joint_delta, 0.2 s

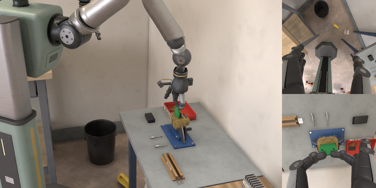R joints 0 133 -64 113 -18 23 63, 223 -639 155, 3 3 -100, 78 62 5, 8, tips 0 -15 128, 23 88 140, 0 11 130, -23 78 145. L joints 131 3 -115 96 -63 38 -87, 484 -33 317, 0 0 -100, 0 -100 0, 126, tips 0 76 145, 23 -74 147, 0 -74 147, -23 -74 147. Torso joints 740. Base. Camera -1090 -1027 912, 82 35 -46, 40 -92 1

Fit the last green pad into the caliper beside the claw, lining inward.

R495480498497502481498492t500512493i500501499m500481488r500500500 L500500500500500500500500 B500500500
